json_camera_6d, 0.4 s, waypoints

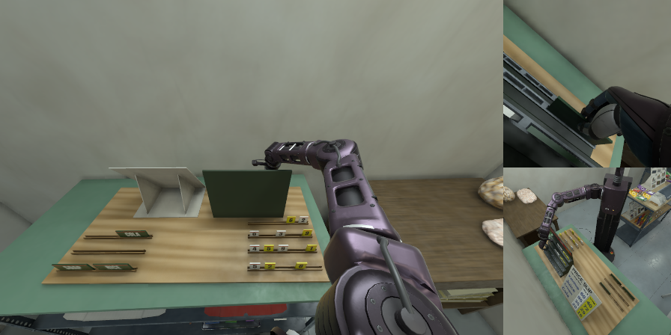R 77 66 790, 0 92 40, 1 -40 92, 0, tips 12 32 104, 20 44 105, 5 45 105, -8 36 47, -18 35 43. Base. Camera 683, 0 -78 -63
{"arm": {"position": [0.077, 0.066, 0.790], "rotation": [-1.000, -0.002, 0.011, 0.011, -0.400, 0.916], "gripper": 0.000, "thumb": [0.012, 0.032, 0.104], "index": [0.020, 0.044, 0.105], "middle": [0.005, 0.045, 0.105], "ring": [-0.008, 0.036, 0.047], "little": [-0.018, 0.035, 0.043]}, "base": [0.000, 0.000, 0.000]}

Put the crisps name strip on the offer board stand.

{"arm": {"position": [0.077, 0.075, 0.788], "rotation": [-1.000, -0.004, 0.014, 0.014, -0.400, 0.916], "gripper": 0.000, "thumb": [0.011, 0.043, 0.101], "index": [0.019, 0.039, 0.104], "middle": [0.005, 0.041, 0.103], "ring": [-0.008, 0.035, 0.048], "little": [-0.018, 0.034, 0.044]}, "base": [0.000, 0.000, 0.000]}
